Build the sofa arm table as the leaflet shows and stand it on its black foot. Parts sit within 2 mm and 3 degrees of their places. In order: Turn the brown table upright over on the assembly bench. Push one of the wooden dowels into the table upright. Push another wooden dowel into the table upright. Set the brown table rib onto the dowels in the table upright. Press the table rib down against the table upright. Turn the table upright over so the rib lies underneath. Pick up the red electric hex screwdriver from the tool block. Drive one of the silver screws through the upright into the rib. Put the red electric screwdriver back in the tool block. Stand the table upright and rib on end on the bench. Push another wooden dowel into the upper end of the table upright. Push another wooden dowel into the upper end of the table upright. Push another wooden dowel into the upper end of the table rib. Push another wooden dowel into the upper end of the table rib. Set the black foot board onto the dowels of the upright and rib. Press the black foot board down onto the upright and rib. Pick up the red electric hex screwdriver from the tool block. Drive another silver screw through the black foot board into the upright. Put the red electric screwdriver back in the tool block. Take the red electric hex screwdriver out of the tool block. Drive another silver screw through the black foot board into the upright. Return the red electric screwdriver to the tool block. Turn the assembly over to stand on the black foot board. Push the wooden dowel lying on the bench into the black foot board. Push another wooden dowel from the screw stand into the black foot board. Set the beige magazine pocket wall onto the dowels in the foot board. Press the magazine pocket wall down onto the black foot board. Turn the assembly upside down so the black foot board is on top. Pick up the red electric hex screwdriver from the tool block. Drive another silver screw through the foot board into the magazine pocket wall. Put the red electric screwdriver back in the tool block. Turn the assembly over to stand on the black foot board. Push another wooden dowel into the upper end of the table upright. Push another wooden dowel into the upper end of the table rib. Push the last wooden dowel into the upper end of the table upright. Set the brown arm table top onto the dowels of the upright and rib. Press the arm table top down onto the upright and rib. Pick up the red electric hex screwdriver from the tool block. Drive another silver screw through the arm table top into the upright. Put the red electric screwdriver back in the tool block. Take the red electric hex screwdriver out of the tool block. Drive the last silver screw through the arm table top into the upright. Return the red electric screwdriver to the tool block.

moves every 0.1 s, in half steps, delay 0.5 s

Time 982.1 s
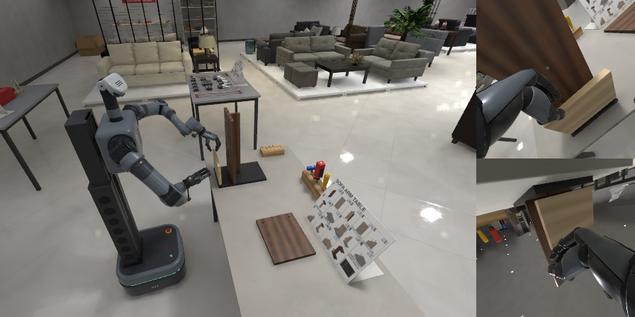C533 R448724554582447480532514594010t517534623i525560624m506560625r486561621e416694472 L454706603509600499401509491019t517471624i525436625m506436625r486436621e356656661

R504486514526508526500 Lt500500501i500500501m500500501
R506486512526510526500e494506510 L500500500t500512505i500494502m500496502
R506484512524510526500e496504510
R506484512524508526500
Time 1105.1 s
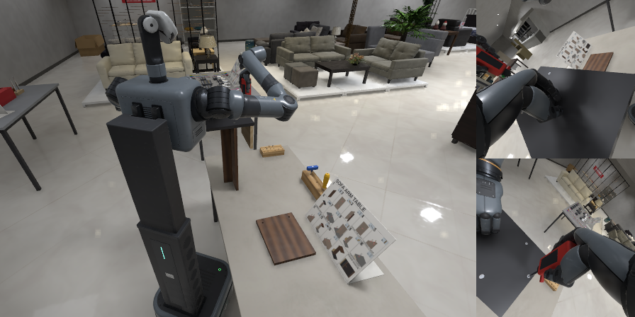C533 R508604592504600500455502589038t520520624i526572624m506578625r486568621e548593497 L456639579512599498405512530010t517467624i525440625m506440625r486440621e347609561

hold
hold
hold
hold
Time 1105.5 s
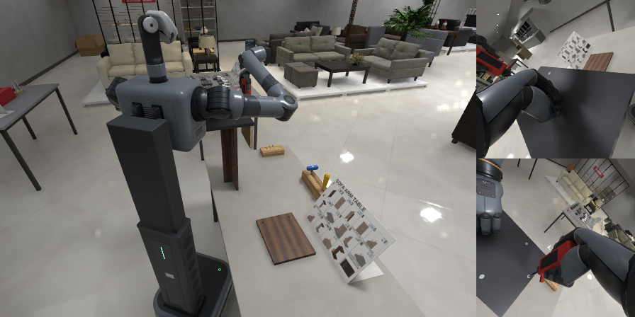C533 R508604592504600500455502589038t520520624i526572624m506578625r486568621e548593496 L456639579512599498405512530010t517467624i525440625m506440625r486440621e347609561

hold
Rt510549477m499476492
R509524505
hold
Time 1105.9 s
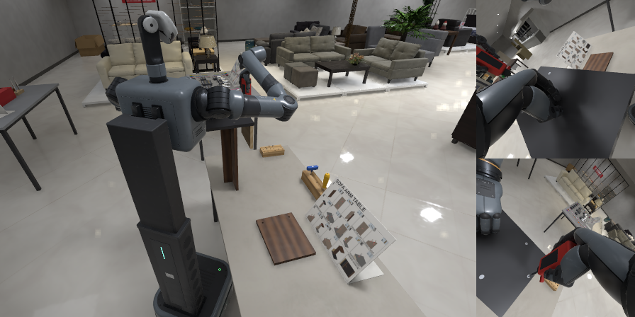C533 R508604592504600500456502590038t520520624i526572624m506578625r486568621e548593496 L456639579512599498405512530010t517467624i525440625m506440625r486440621e347609561

hold
hold
hold
Rt509549477i499477493m499476492
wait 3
Lt504505501
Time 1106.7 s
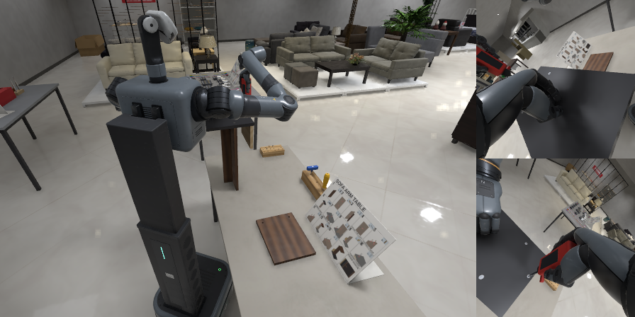C533 R508604592504600500456502590038t520520624i526572624m506578625r486568621e548593496 L456639579512599498405512530010t517467624i525440625m506440625r486440621e347609561

hold
hold
hold
hold
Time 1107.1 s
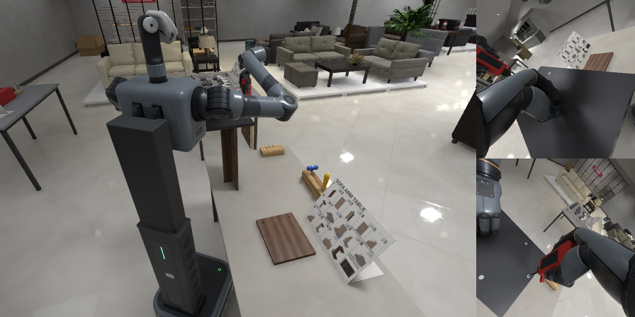C533 R508604592504600500456502590038t519520623i526572624m506578625r486568621e548593496 L456639579512599498405512530010t517467624i525440625m506440625r486440621e347609561

hold
Rt508549477i499477493m499476492
hold
hold
Lt504505502
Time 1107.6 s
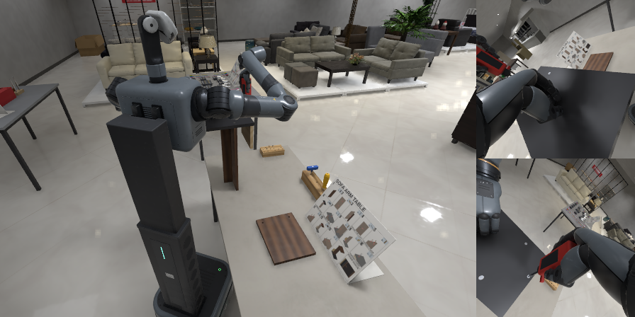C533 R508604592504600500457502590038t519520623i526572624m506578625r486568621e548593496 L456639579512599498405512530010t517467623i525440625m506440625r486440621e347609561

hold
hold
hold
hold
R508520503496502499500 L503526500
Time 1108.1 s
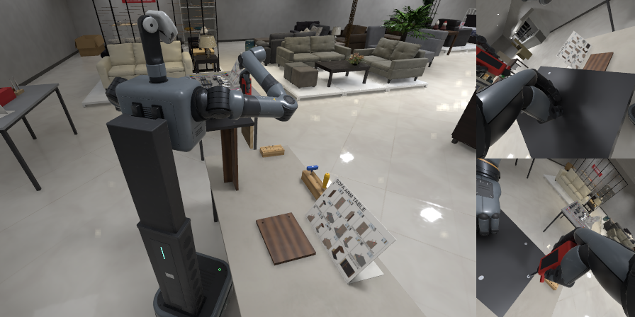C533 R508604592504600500457502590038t518520623i526572624m506578625r486568621e548593496 L456639579512599498405512530010t517467623i525440625m506440625r486440621e347609561

R506514502 L503524500
R505510504497500500500 L503520500
R503506502497500500500 L501518498t503505502
R503504500 L501516496
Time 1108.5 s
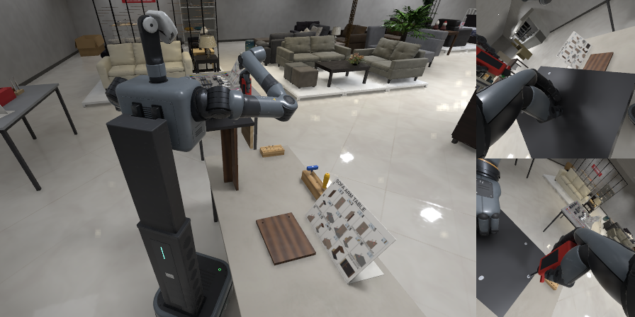C533 R508604592504600500457502590038t518520623i526572624m506578625r486568621e548593496 L456639579512599498405512530010t517466623i525440625m506440625r486440621e347609561

R503500500498502499500 L500514497
R502500501 Lt502503501
R502500501498502499500t506548477i499477493m499476492 Lt501503501
hold
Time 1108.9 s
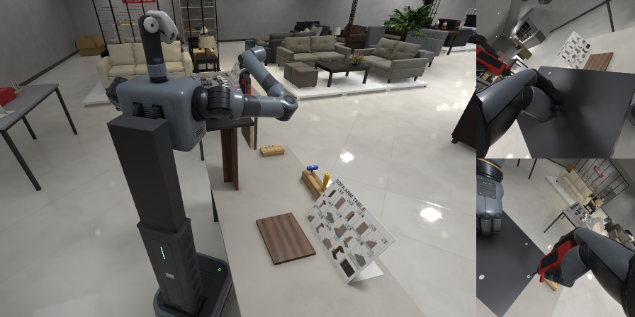C533 R507604592504600500455502589038t519520624i526572624m506578625r486568621e548593497 L456638579512599498405512530011t518467624i525440625m506440625r486440621e347609561

hold
Lt500503500
R502496501
R500494500 L500512497
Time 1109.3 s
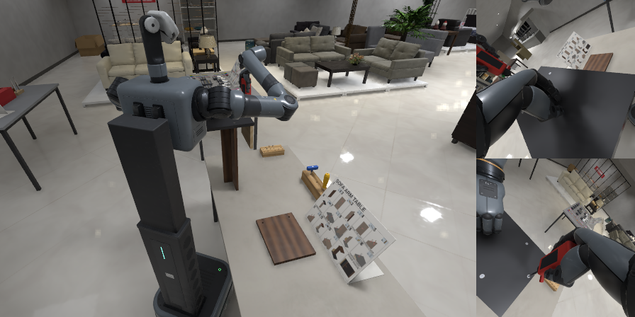C533 R507604592504600499454503589038t519520624i526572624m506578625r486568621e548593497 L456638579512599498405512530011t518468624i525440625m506440625r486440621e347609561

R500492500 L500506497t500502500
R503490500 L500502497
R501486498 L500498497t499501500
R498478499 L497494498
R497474498t503548478i499476493m499477492 L497490498t499499500e498490503
R497472498 L498482499t500498500
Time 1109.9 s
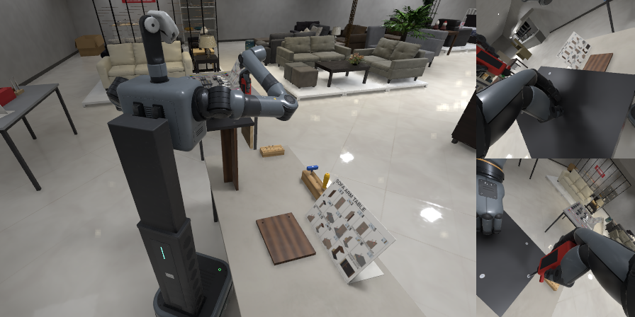C533 R507604592504600499455503589038t519520623i526572624m506578625r486568621e548593497 L456638579512599497405512530012t518468624i525440625m506440625r486440621e346609561

R497470500 L500472500
R497470500 L500464500
R498472499 L500464500
R500482497 L498478499
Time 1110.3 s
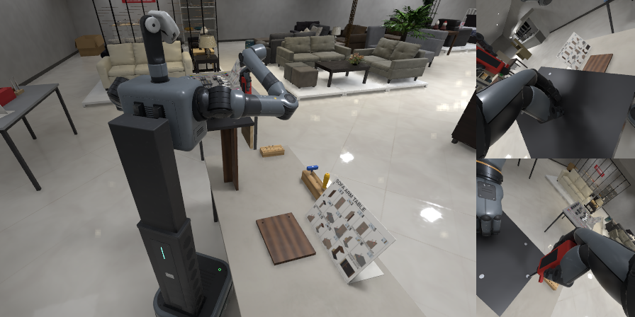C533 R508600592505600499455503589037t521521623i526573624m506577625r486568621e548591498 L456637579512599497405512530013t517469624i525440625m506440625r486440621e346608561

R500492497 L498492499
L500498497
R501498498
Rt503547478i499476493m499476492
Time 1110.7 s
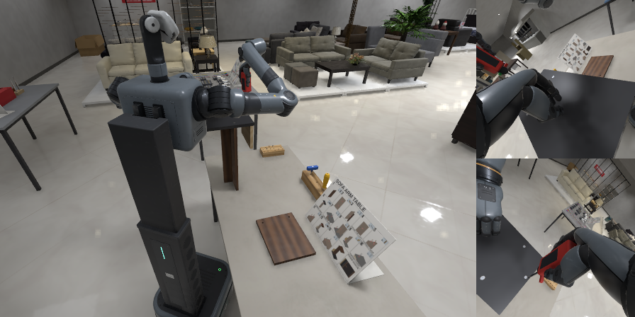C533 R507594593505600499455503589037t520521623i526573624m506577625r486568621e547588500 L456631579512599497405512530011t517467624i525440625m506440625r486440621e346605563

hold
R497498498
R495498496
hold
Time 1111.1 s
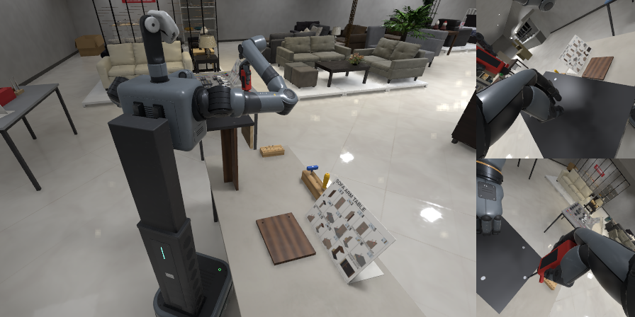C533 R507593592505600499455503589037t520521623i526573624m506577625r486568621e547588500 L456629579512599497405512530011t517467624i525440625m506440625r486440621e346604563

hold
L500500500
hold
R525498491500510500500 L479494507500496500500
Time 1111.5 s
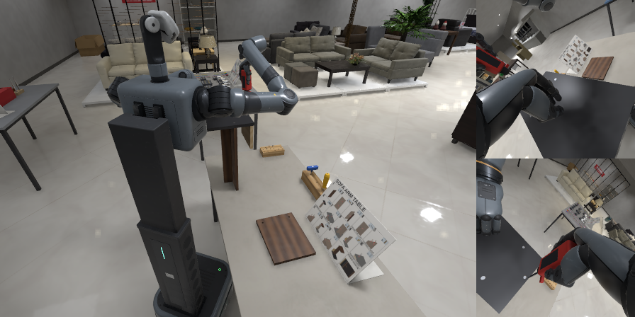C533 R507593592505600499455503589037t518521623i526573624m506578625r486568621e547588500 L456629579512599497405512530011t517467624i525440625m506440625r486440621e346604563

R566498481500530500500 L444482520499490502500
R593500471503542500500t503547478i499476493m499475491 L418472530499484502500
R599506468504546498500 L411470529500482503500
R596518468501546498500 L411472529499482504500
R596532471501546498500 L411472532498482503500
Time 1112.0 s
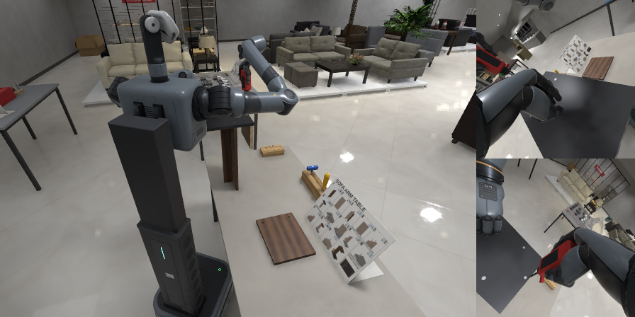C533 R507593592505600499455503589037t518521623i526573624m506578625r486568621e547588500 L456629579512599497405512530011t517467624i525440625m506440625r486440621e346604563

R593544476501544498500 L412474538498482503500
R587554477500542497500 L412474538499482504500
R584560477501542496500e504502452 L412472535499480504500
R583564476502542497500 L409472533499480504500
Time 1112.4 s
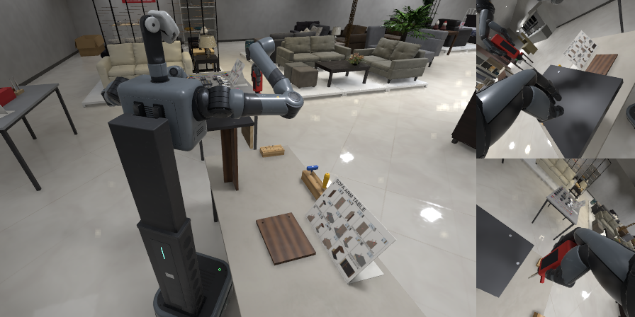C533 R525594587505600499482502598037t517521623i526572624m506578625r486568621e552587488 L441624585511599498403511519011t517467624i525440625m506440625r486440621e334599557

R578564475502540497500 L410472531499482504500e465454457
R577564476501540498500 L411470532500482503500e472458461
R578566478500542497500e496516482 L414464535499476504500e474460462
R580566479500542497500 L422454535498470506500e481460465
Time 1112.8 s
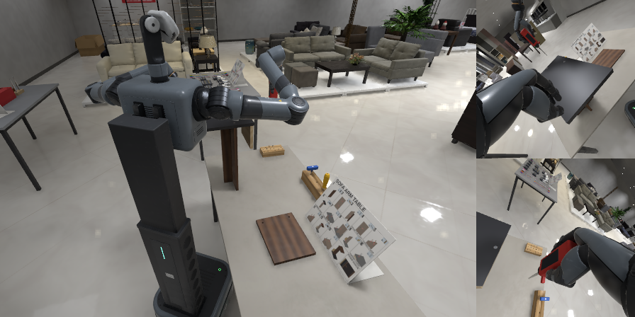C533 R546603582505600498516501599038t516521623i526572624m506579625r486568621e554589476 L422618592510600499401510506011t517467624i525440625m506440625r486440621e322591548

R577564479502540497500 L434442532498462506500
R577570476501540498500 L449432526498454506500
R580564476501540498500 L462422523499452507500
R580564476502540497500 L467422523498452509500
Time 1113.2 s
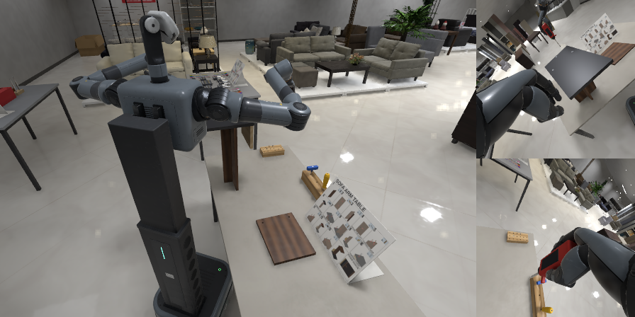C533 R566620576505600498549499587038t516521623i526572624m506579625r486568621e554592467 L400610600508600500401507489011t517467624i525440625m506440625r486440621e312580535

R578566478502540497500 L476442517499462507500
R577568479501540498500 L489474507500482503500
R577566479500542497500
R576564478501542496500t507547478i499477493m499474491
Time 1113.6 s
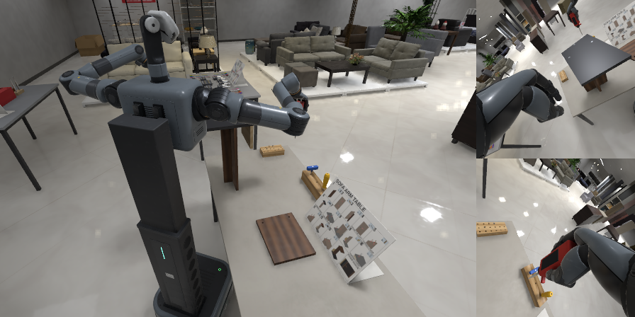C533 R583634572505600497573498568038t516521623i526572624m506579625r486568621e552597466 L387597607504600500409504459011t517467624i525440625m506440625r486440621e310572530

R574564479502540497500
R576564478501540498500 L498500499
R559548483501532498500
R525520494
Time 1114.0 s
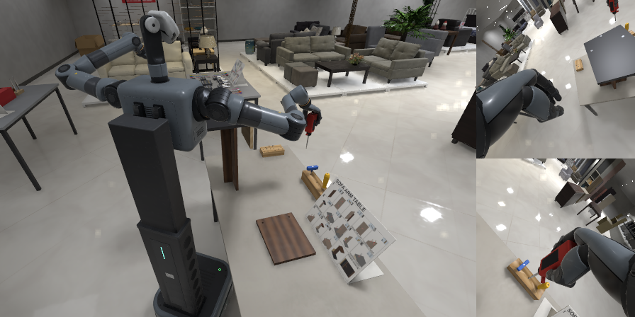C533 R599647567505600497589497546038t516521623i526572624m506579625r486568621e551602469 L383587609500600500420500441011t517467624i525440625m506440625r486440621e310568529

hold
R494494501500500497500
R496494499
hold
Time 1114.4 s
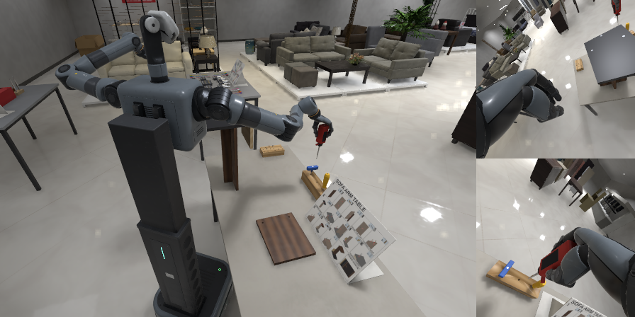C533 R617662563505600496599496516038t516521623i526572624m506579625r486568621e547608480 L383587609500600500420500441011t517467624i525440625m506440625r486440621e310568529

hold
hold
R500498503
R500496503
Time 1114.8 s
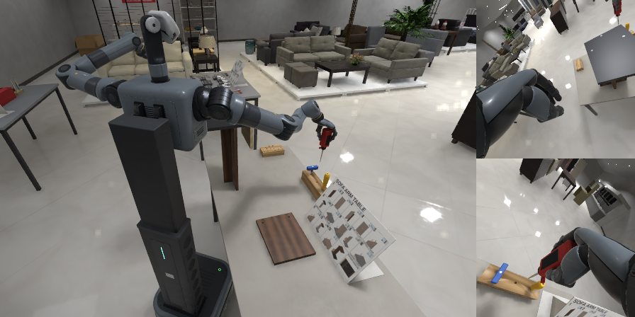C533 R620665562506600496599494510038t516521623i526572624m506579625r486568621e546609483 L383587609500600500420500441011t517467624i525440625m506440625r486440621e310567529

hold
hold
hold
hold
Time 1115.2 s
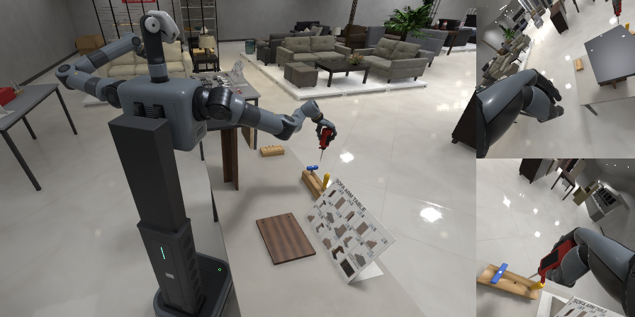C533 R620665562506600496599494510038t516521623i526572624m506579625r486568621e546609483 L383587609500600500420500441011t517467624i525440625m506440625r486440621e310567529

R498506499e504500498 L500508500e500504500
R498518499e504514498 L498520499e500518500
R500530500t508547478i499477493m499474491e502532501 L498534499e500534500
R500542500e499542502 L497546500e500544500
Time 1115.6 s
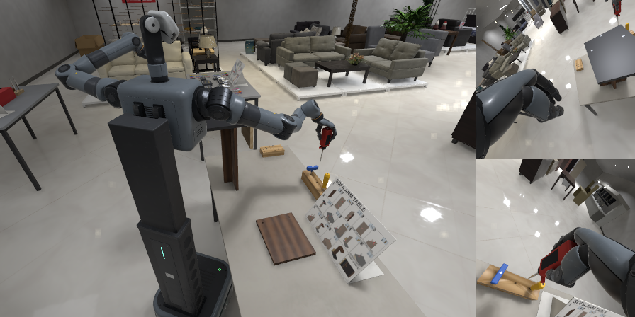C533 R620665563506600496599494510038t516521623i526572624m506579625r486568621e546609484 L383587609500600500420500441011t517467624i525440625m506440625r486440621e310567529

R499548502e498544503 L497552500e498546499
R497544500e499542502 L498546499e498542499
R498536499e500538500 L498540499e500540500
R500530497e501534498 L498534499e502536501
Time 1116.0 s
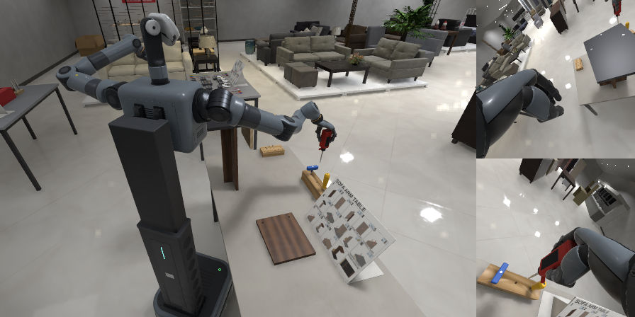C533 R620670562506600496599494510038t517521623i526573624m506578625r486568621e546613484 L383591609500600500420500441011t517467624i525440625m506440625r486440621e310572529

R498532499e502536501 L500534497e500536500
R498534499e502538501 L500536497e500536500
R500532500e500536500 L500536500e500536500
R500532500e502534501 L499534502e500536500
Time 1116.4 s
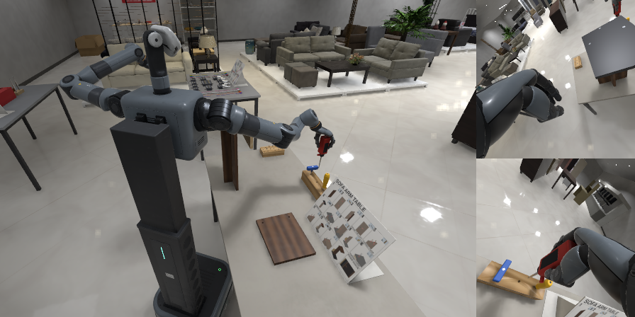C533 R620680563506600496599494510037t519521623i526573624m506578625r486568621e546622484 L383602610500600500420500441011t517467624i525440625m506440625r486440621e310581529

R499532502e502536501 L497536500e500536500
R498530499e501538498 L498534499e500536500
R498524499t504547478i499476493m499475491e502534497 L498528499e502532501
R498512499e504520498 L498514499e502520501
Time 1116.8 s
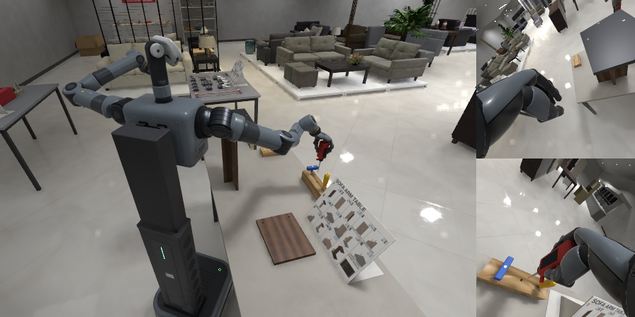C533 R620687562506600496599494510037t519521623i526573624m506578625r486568621e546628484 L383609609500600500420500441011t517467624i525440625m506440625r486440621e310587529

hold
hold
Ri499477493m499475491
hold
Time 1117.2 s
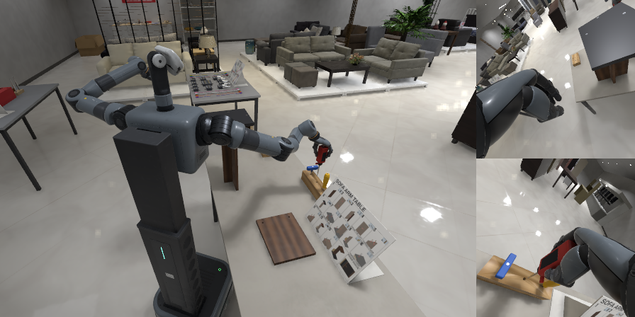C533 R620695562506600496599494510037t519521623i526573624m506578625r486568621e546637484 L383617610500600500419500441011t517467624i525440625m506440625r486440621e310595529

hold
R498504499
R497512500501500498500 L498500499
R496518499501500496500
R496518499501500496500
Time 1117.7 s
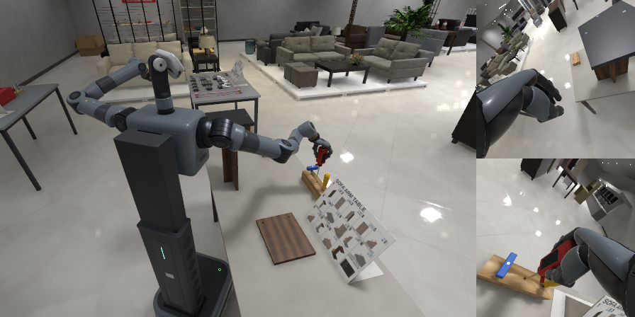C533 R620696562506600496599494510038t518521623i526573625m506578625r486568621e546639484 L383617609500600500420500441011t517467624i525440625m506440625r486440621e310598529

R496518499501500496500
R496518499
R498516499
R498510499
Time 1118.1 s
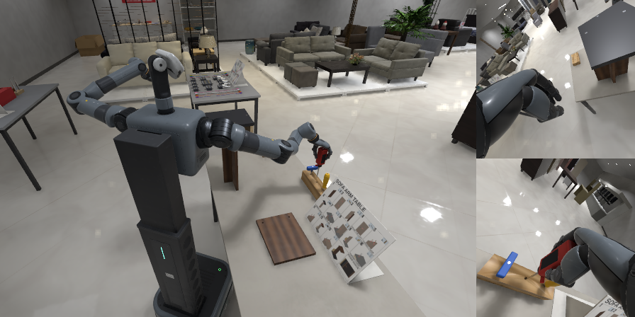C533 R620698562507600496599493510038t518521623i526573625m506578625r486568621e546640484 L383618609500600500420500441011t517467624i525440625m506440625r486440621e310598529

R498504499
R498500499501500498500
hold
hold
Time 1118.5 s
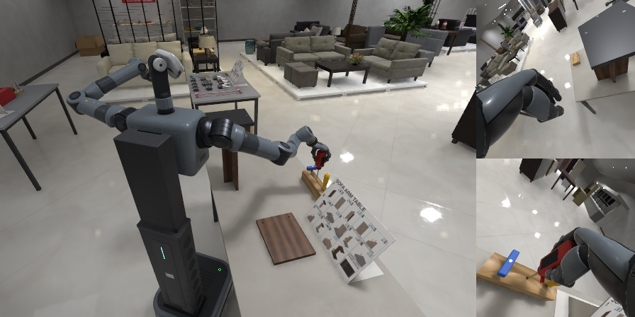C533 R620703562509600497599491510038t518521623i526573625m506578625r486568621e544642484 L383618609500600500420500441011t517467624i525440625m506440625r486440621e310598529

hold
hold
hold
R498496499
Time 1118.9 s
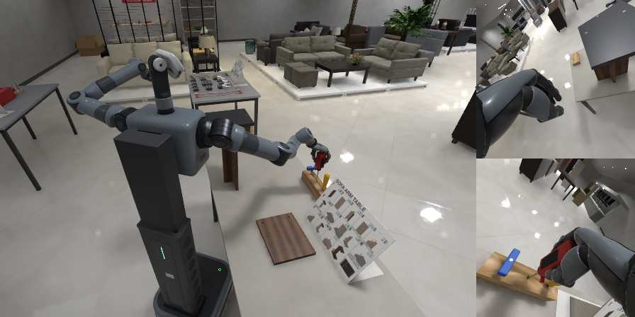C533 R620704562510599497599491510038t518521623i526573625m506578625r486568621e544643484 L383618609500600500420500441011t517467624i525440625m506440625r486440621e310598529

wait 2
R500500497
R500506497
R500508500
R499506502
R497504500
R498504499
hold
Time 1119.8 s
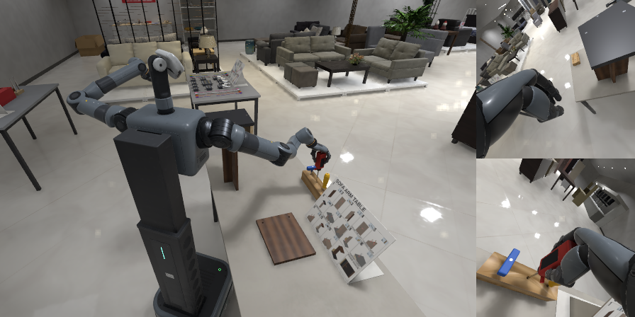C533 R620704562510599497599491509038t518521623i526573625m506578625r486568621e544643483 L383618609500600500420500441011t517467624i525440625m506440625r486440621e310598529

hold
hold
R500502500
R498506499
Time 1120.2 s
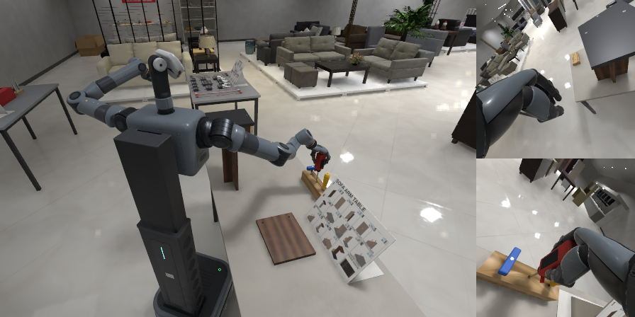C533 R620706562510599497599491509038t518521623i526573624m506578625r486568621e544643484 L383618610500600500420500441011t517467624i525440625m506440625r486440621e310598529

R497508500
R498514499
R501518498
R501522498
R500522497
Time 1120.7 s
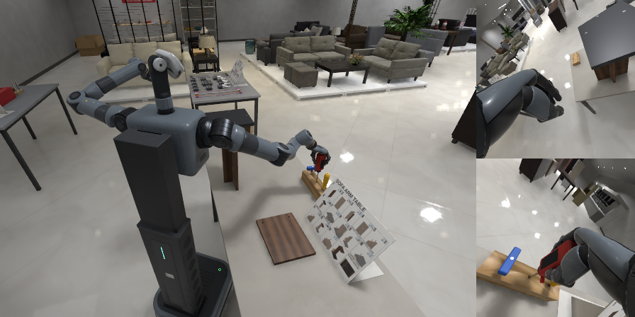C533 R620707562510599497599490509037t518521623i526573624m506578625r486568621e543644484 L383618609500600500420500441011t517467624i525440625m506440625r486440621e310598529

R500522497
hold
hold
hold
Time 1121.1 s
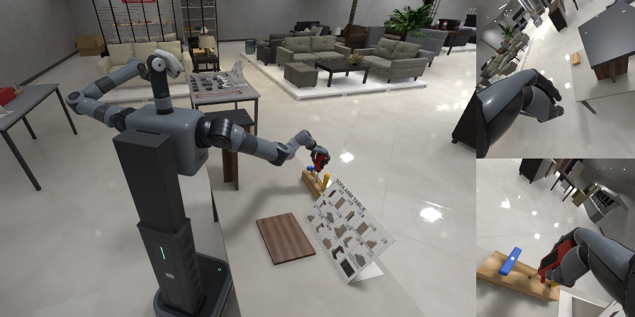C533 R620707562511599498599490510037t517521623i526573624m506578625r486568621e543644485 L382618609501600500420501441011t517467624i525440625m506440625r486440621e310598529

R502512497
R502502497
R501502498
R500502500
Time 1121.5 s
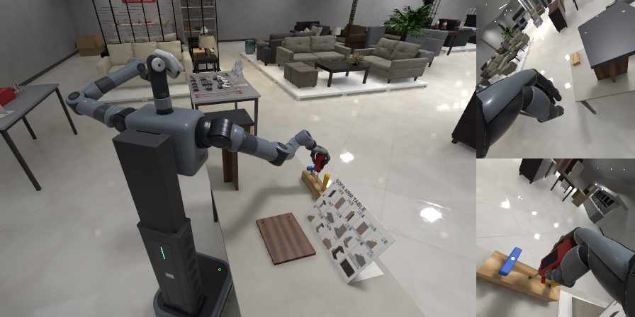C533 R619707562511599498599490510037t517521623i526573624m506578625r486568621e543644485 L382618609501600500420501441011t517467624i525440625m506440625r486440621e310598529

R497502500
R494502501
R496504499
R500504497
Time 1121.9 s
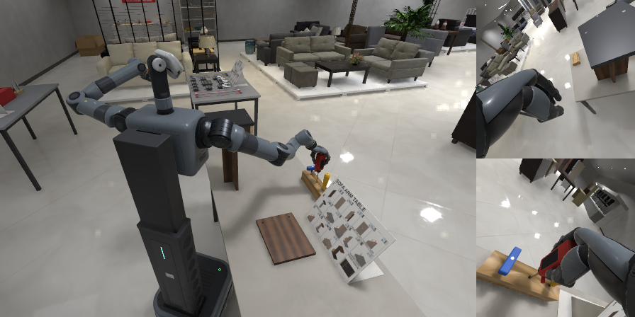C533 R620707562510599497599490510037t517521623i526573624m506578625r486568621e543644485 L383618609500600500419500441011t517467624i525440625m506440625r486440621e310598529

R501504496
R502504494
R502504497
R503504500
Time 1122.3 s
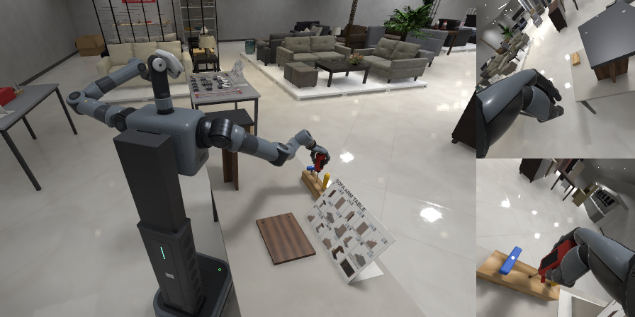C533 R619707562510599497599490510037t517521623i526573624m506578625r486568621e543644484 L383618609500600500419500441011t517467624i525440625m506440625r486440621e310598529

R503504502
R503506502
R500506503
R499506502
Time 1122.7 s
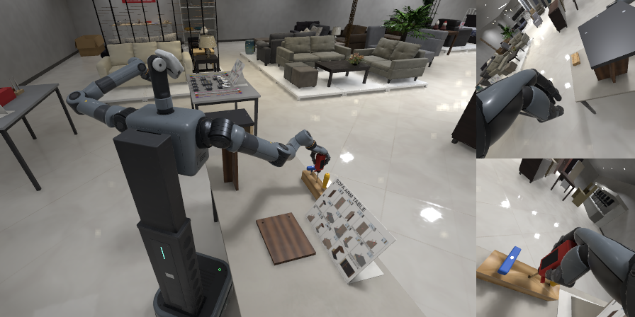C533 R619707562510599498599490509037t517521623i526573624m506578625r486568621e543644484 L383618609500600500419500441011t517467624i525440625m506440625r486440621e310598529

R497506500
R496506499
R497506498
R498508496
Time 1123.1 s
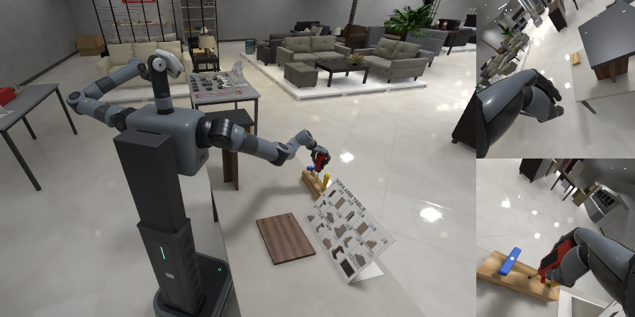C533 R620707562510599497599490510037t517521623i526573624m506578625r486568621e543644485 L383618609500600500420501441011t517467624i525440625m506440625r486440621e310598529

R501512496
R504514498
R503516500
hold
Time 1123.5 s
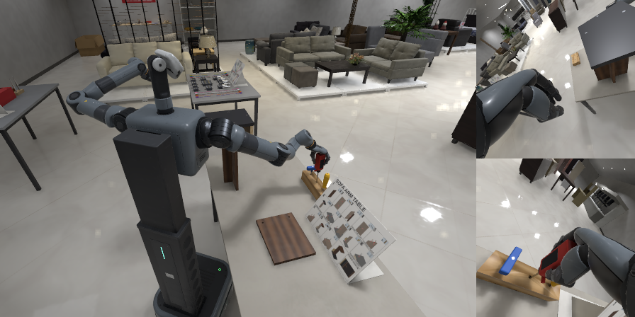C533 R619707562510599497599490510037t517521623i526573624m506578625r486568621e543644485 L383618609500600500420500441011t517467624i525440625m506440625r486440621e310598529

hold
hold
R498508499
R498502499
